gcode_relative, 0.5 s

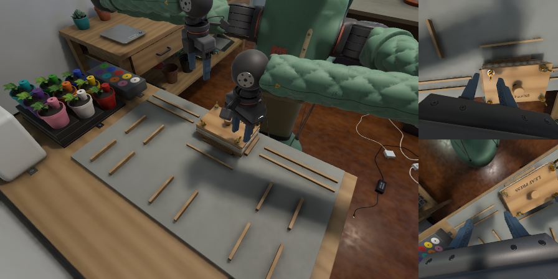R 477 -252 191, 0 0 -100, 50 87 0, 68. L 616 -54 111, 0 0 -100, -51 -86 0, 39. Camera 1068 39 598, -60 -26 -75, -39 92 0

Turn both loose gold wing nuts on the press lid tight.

T1 G91 G1 X-0.2 Y0.0 Z0.1
T2 G91 G1 X8.6 Y45.8 Z71.9 A0.0 B0.0 C0.0 S65.4
